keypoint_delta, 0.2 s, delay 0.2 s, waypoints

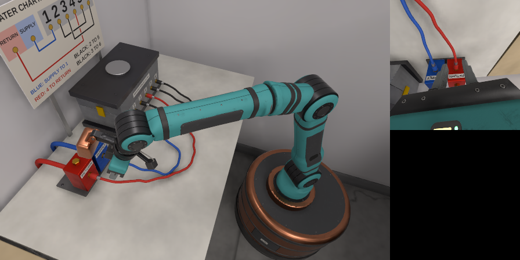R -207 675 401, -38 92 4, -10 0 -99, 34. Camera 821, 5 76 65, 100 -6 0

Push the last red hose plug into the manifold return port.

R566477500484498480507499480
